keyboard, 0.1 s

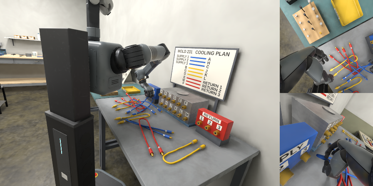R 110 388 1109, 12 99 9, 61 0 -80, 0, tips 17 34 107, 24 53 109, 6 45 63, -14 42 57. L -210 223 1187, 54 50 -67, 31 -87 -40, 48, tips 17 -15 123, 26 -79 124, 6 -79 124, -15 -79 121. Base. Camera 1279, 2 30 95, 100 -8 0

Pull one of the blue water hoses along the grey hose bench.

R> a4 r17 s3 i1 l1
